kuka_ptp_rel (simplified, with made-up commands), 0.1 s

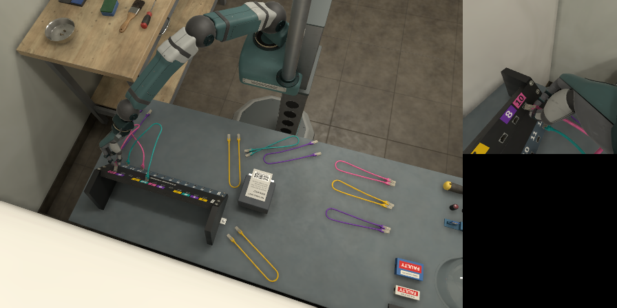R joints -56 59 60 21 63, 473 676 982, -27 56 -78, 96 16 -21, 2, tips 16 35 124, 16 59 126, 6 45 63. Torso joints 670. Base. Camera -131 929 2090, 16 -34 -93, -95 -31 -5

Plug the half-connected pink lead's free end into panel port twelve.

PTP_REL {A1 -0.01, A2 0.07, A3 -0.09, A4 0.02, A5 0.01}
GRIP(0.2)
